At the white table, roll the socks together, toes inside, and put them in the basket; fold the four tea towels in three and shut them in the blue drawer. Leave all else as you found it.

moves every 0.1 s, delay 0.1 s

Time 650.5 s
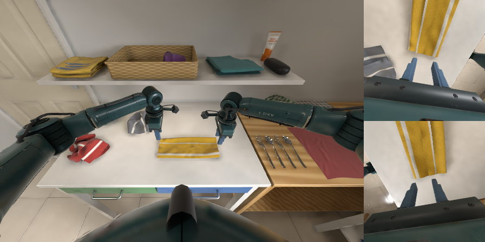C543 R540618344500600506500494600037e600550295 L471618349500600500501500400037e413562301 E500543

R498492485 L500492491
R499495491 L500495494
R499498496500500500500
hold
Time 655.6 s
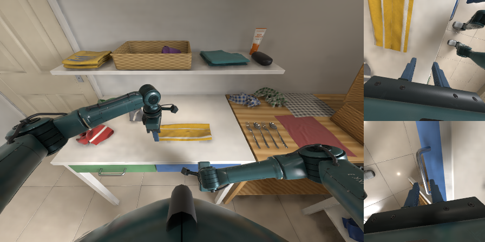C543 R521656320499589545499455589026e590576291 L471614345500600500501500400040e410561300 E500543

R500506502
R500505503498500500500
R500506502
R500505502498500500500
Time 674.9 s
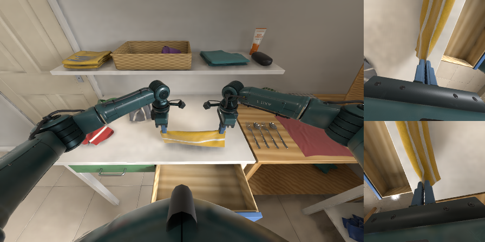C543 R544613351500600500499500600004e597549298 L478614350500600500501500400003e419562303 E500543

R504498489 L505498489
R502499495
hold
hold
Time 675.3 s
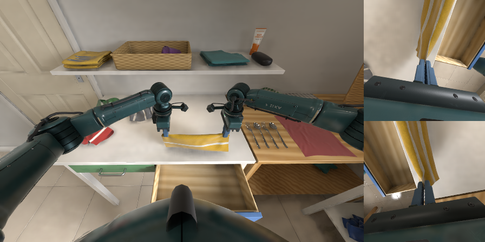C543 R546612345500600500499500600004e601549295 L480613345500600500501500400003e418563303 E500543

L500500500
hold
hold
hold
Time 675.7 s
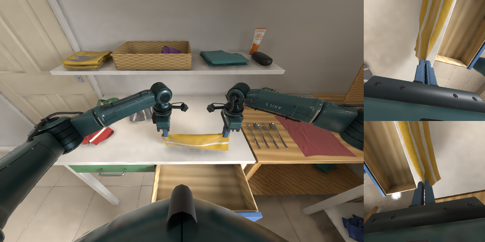C543 R546612345500600500499500600004e601549295 L480613345500600500501500400003e418563303 E500543

hold
hold
hold
hold
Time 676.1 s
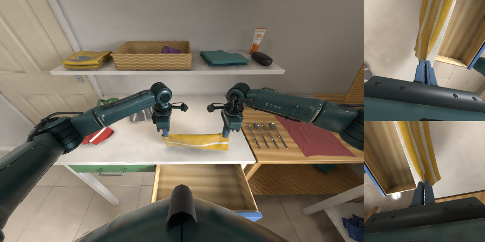C543 R546612345500600500499500600004e601549295 L480613345500600500501500400003e418563303 E500543

hold
hold
R501500497 L501500497
R502500493 L502500493
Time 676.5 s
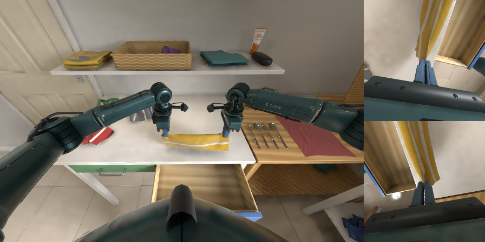C543 R546612345500600500499500600004e601549295 L480613345500600500501500400003e418563303 E500543

R504501488 L504501487
R506501483 L505501483
R506501480 L506501480
R507501479500500501500 L506501479
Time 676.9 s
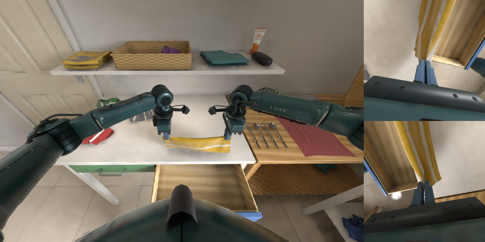C543 R548612341500600500499500600004e604549292 L482613340500600500501500400003e417564302 E500543

R507501478 L507501478500501500500
R507501478 L507501478
R507501478 L507501478
R506501479 L506501479e498501499
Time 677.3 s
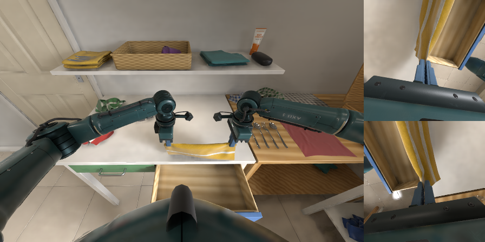C543 R550612332499600500499500600004e610549286 L485613331500600500501500400003e416566301 E500543

R505504481 L505504481
R504509483 L504509483
R502515486 L502515485
R501518488 L501518488
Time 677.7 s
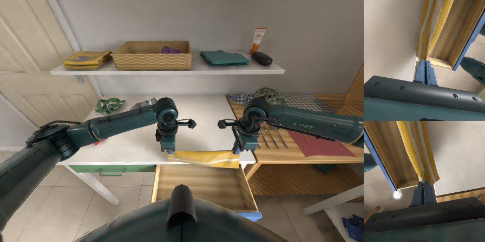C543 R553614324499600500499500600004e615549281 L487615323500600500501500400003e415567300 E500543

R500519489 L500520489
R500520489 L500520490
R500521493 L499521494
R501522497 L500522498
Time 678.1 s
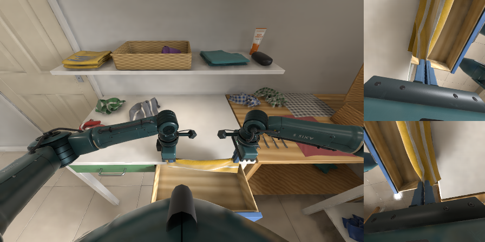C543 R553622319500600500499500600004e616552279 L487623318500600500501500400003e415572298 E500543

R500522500 L500523500
R500522501 L500522501
R500523502 L499522502
R500523502e495506504 L500522502
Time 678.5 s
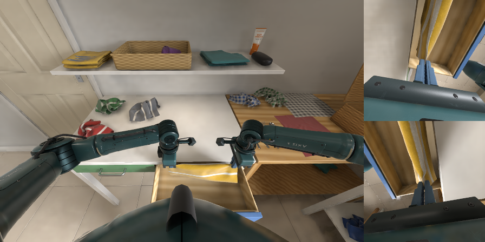C543 R553632318499600500499500600004e615556280 L487632317500600500501500400003e415576295 E500543

R500522501501500500500 L500522501
R500521500 L500522499501500500500
R500521495501500500500 L500521496
R500521492502500500500 L500521492502500500500
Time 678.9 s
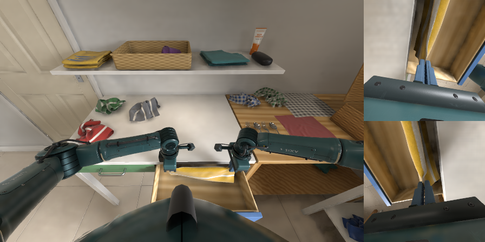C543 R553641319500600500499500600004e613559281 L487642318500600500501500400003e416579294 E500543

R500520490502500500500 L500521491503500500500
R500520489502500500500 L500520490
R500518488503500500500 L500518489502500500500
R500517486503500500500 L500517486503500500500
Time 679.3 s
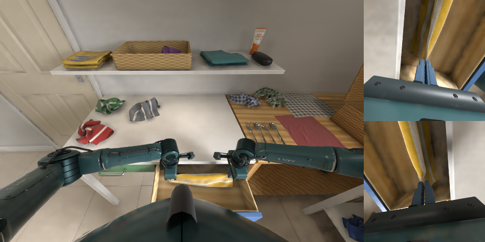C543 R553650315500600503499497600004e612563279 L487650314500600503501503400003e416583291 E500543

R500516485503500500500 L500516485503500500500
R500516484503500500500 L500516484503500500500
R500515484503500500500 L500516484503500500500
R501514484 L499515484503500500500
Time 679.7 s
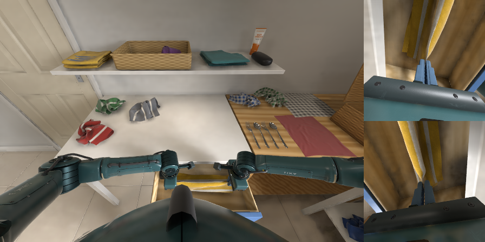C543 R553657309500600507499493600004e613566276 L487657308500600507500507400003e415587287 E500543

R500513483503500500500 L499514483503500500500
R500512482503500500500 L500512482503500500500e499505494
R500511481503500500500 L501511481502500500500
R500510483 L501510483502500500500
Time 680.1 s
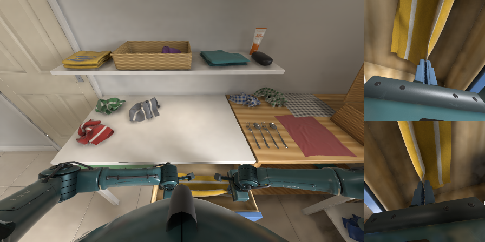C543 R553662302500599511499489599004e614570273 L487663301500599511501511401003e414590284 E500543

R500508487502500500500 L500508487502500500500
R501505492 L500505492
hold
R500501499 L500500499
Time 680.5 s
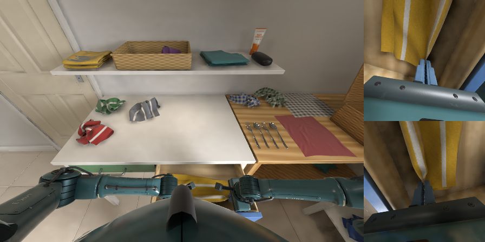C543 R553666296500599514499486599004e615572270 L487667295500599514501514401003e414592282 E500543

hold
hold
hold
R500500500500500500506 L500500500500500500507
hold
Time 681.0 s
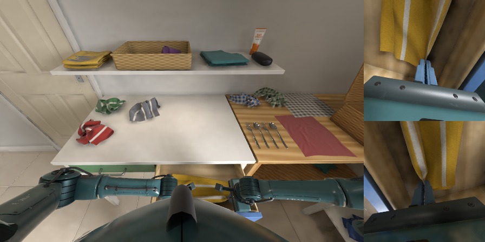C543 R553666296500599514499486599004e615572270 L487667295500599514501514401003e414592281 E500543

hold
hold
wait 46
R500500500500500500510 L500500500500500500511
hold
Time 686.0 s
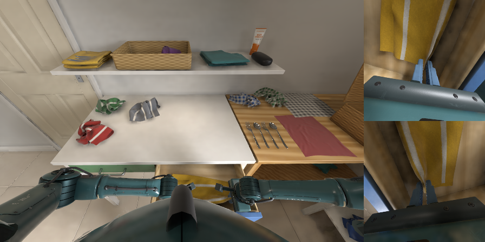C543 R553666296500599514499486599010e615572270 L487667295500599514501514401009e414593281 E500543

hold
hold
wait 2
R500497498 L500498499
R500494496499500500503 L500495497499500500503
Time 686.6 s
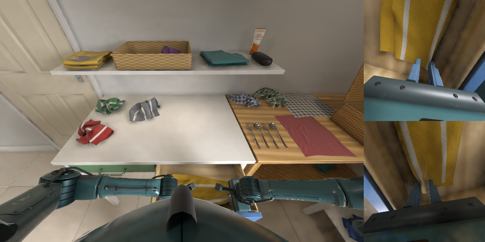C543 R553666296500599514499486599020e615572270 L487667295500599514501514401020e414593281 E500543

R501489493498500500500 L500490494498500501500
R501486493497500500504 L501486492497500501506
R502483499 L501482498499499500500
R502482506501500500506 L501481506501500500505
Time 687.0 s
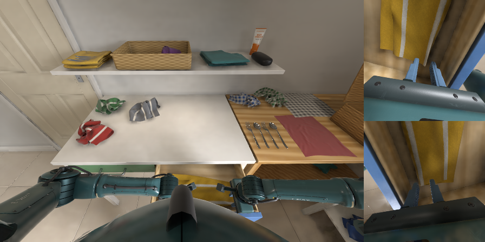C543 R553661293499599511499489599027e616570269 L488662293500599511501511401028e414592282 E500543

R503481509 L501480510502500500500
R503482511502500500504 L501481511502500500505
R504487514502500499500e503491503 L500485513502500500500
R505492517502500500504e500492505 L500491516502500500503
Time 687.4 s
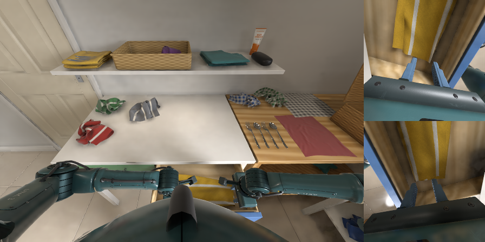C543 R555653297499599514499486599037e619566268 L488654297500599514501514401038e413589284 E500543

R505496519502500500500 L501496519502500500500
R505499518503500500500 L501499519502500500500
R504500514 L501500514
R503500510 L501500509501500500500
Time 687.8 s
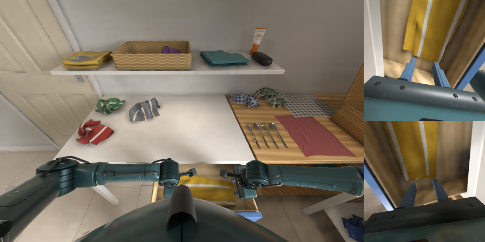C543 R557652305500599517499483599041e619563270 L488652304500599517501517401041e414587286 E500543

L501500505
hold
hold
R500500500
hold
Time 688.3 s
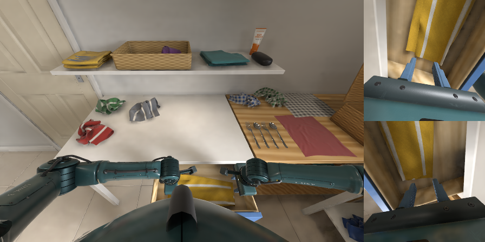C543 R557652306500599517499483599041e619563270 L488652306500599517501517401041e414587287 E500543

R501497500 L499499500500499500500
R502492501 L498498500500497499500
R504485502499500500500 L496497500499494498500
R506480502498500500500 L495496500499492497500
R507475502497500500500 L494495501499490496500
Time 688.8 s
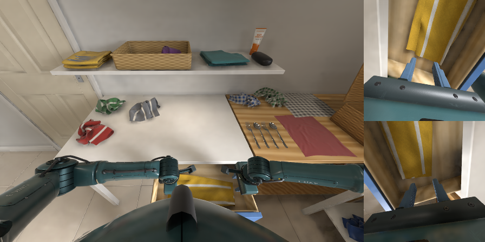C543 R558649307500599517499483599041e620561269 L487651306500599517505517402041e413587287 E500543

R508474502497500500500 L493495501499489495500
R508473503497500500500 L493495501498489495500
R508473503497500500500 L493495501498490496500
R508474503497500500500 L494495501499490496500
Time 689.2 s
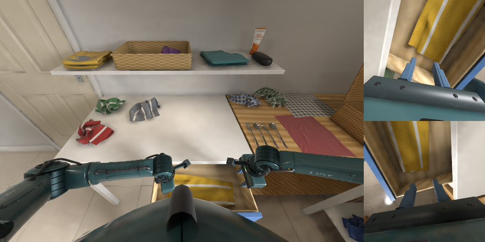C543 R561638308500599513499487599041e623556267 L485649306504599515521514403041e409587284 E500543

R507477503498500500500 L495495501499491496500
R505483502 L496496500499493497500
R503489501499500500500 L497498500499496499500
L499499500500498500500
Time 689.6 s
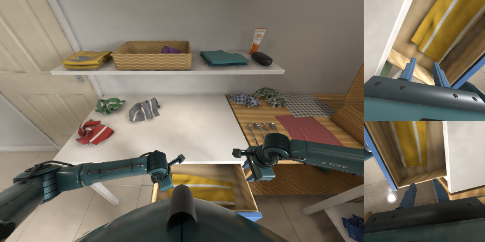C543 R564628309500599510499490599041e625551264 L482647307507599514534511407041e405587282 E500543

R501499500
hold
hold
hold
R498500500499501500500
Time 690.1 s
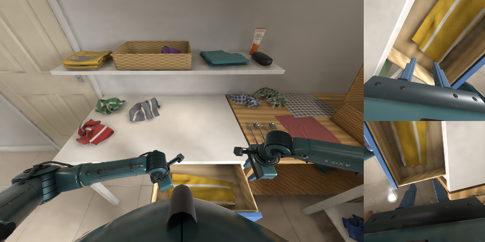C543 R565627309499600509499491600041e625551264 L482647307507599514536511407041e405587282 E500543

R495501498498501502500
R491501496498502505500
R486501494497504508500
R481501492495506511500
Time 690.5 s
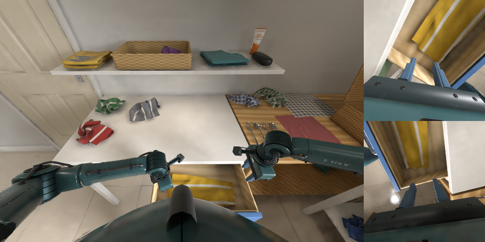C543 R562627308495600507502493600041e625551264 L482647307507599514536511407041e405587282 E500543

R476500491493507513500
R472498491492509516500
R467495491492511518500e500501500
R464492491491513520500e500501500
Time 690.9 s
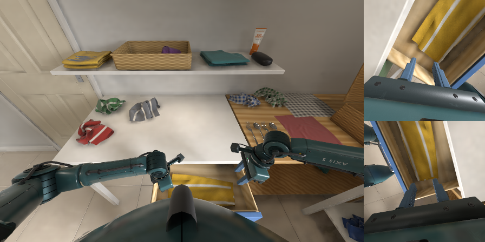C543 R551627304475597498513505599041e625552264 L482647307507599514536511407041e405587282 E500543

R461488493489515522500e500502500
R460483497487518524500
R459478501486520526500
R461474506485523526500
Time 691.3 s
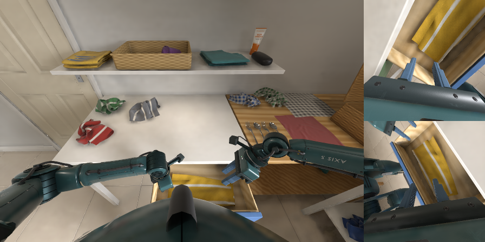C543 R535621302445583493531529591041e625553264 L482647307507599514536511407041e405587282 E500543

R464470513484526526500
R469468521483528526500
R475468528481530526500e499506498
R483469534479532526500e499506498
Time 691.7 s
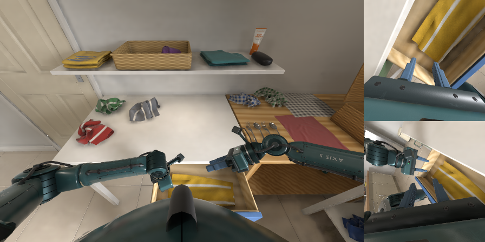C543 R521608308417556503544563565041e624556263 L482647307507599514536511407041e405587282 E500543

R492473540478534525500e499507497
R501478545477535524500e499508497
R510482548476536522500e499507497 L500500500
R518488548474537521500e500505497
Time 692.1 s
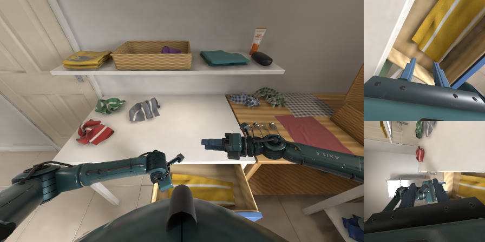C543 R518598325410530532537591517041e624559263 L482647307507599514536511407041e405587282 E500543

R525494545474538519500
R531503539473538516500
R535512530472537514500e500501498
R536521521471535512500e500503497
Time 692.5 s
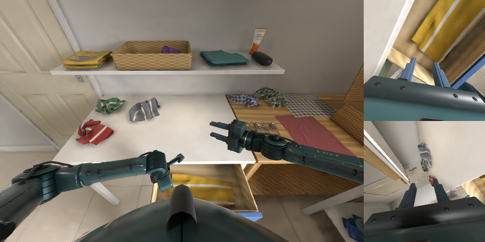C543 R529597343430529566507594466041e624560262 L482647307507599514536511407041e405587282 E500543

R536530510470533509500e500503498
R535534500469531507500e500501499
R532536490469528505500e500501499
R528536481469525503500e500502499
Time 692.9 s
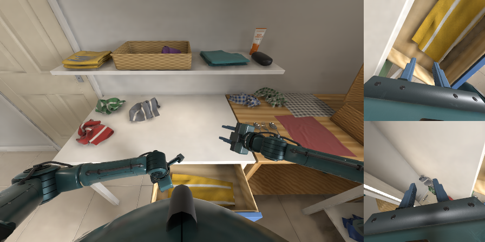C543 R544609347459553574472570434041e624561261 L482647307507599514536511407041e405587281 E500543

R525536473470523502500e500501500
R521532467471520501500
R517527464472517500500
R513522462474515499500
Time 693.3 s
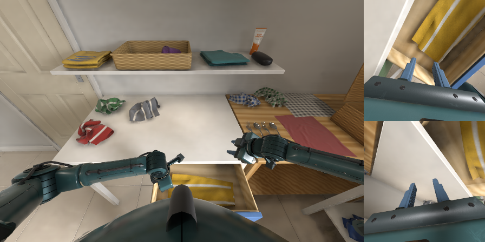C543 R554623335478581554448537423041e624560260 L482647307507599514536511407041e405587281 E500543

R510518462476513499500
R508513465479510499500
R506509469481508498500e500503499
R504506472484506498500
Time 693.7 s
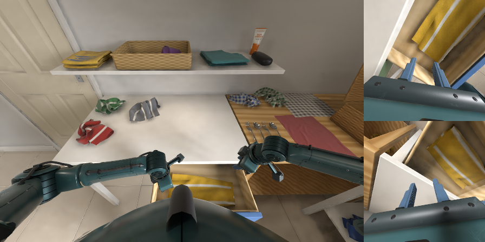C543 R558630319487595528435513425041e624560260 L482647307507599514536511407041e405587282 E500543

R503504477487504499500
R502502483490503499500
R502501489493502499500
R500501494
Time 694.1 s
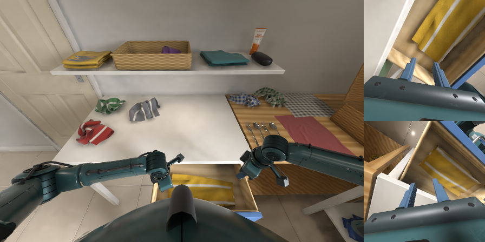C543 R560632310490599511430501428041e624561260 L482647307507599514536511407041e405587282 E500543

hold
hold
hold
R500503500 L501502500500499499500
R499507500 L502504501499497499500
